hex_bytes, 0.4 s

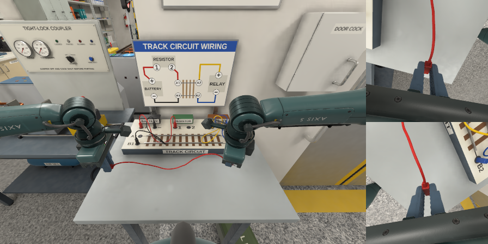R 148 367 285, 8 98 19, 34 -20 92, 12. L -242 386 278, -1 100 3, 6 3 -100, 12. Base. Head 0 37. Camera 1318, 0 60 80, 100 0 0

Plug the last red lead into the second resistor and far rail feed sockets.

ABCA8B7F0780AD3A4AFFF82D52C756810B11790FFF800800800800800
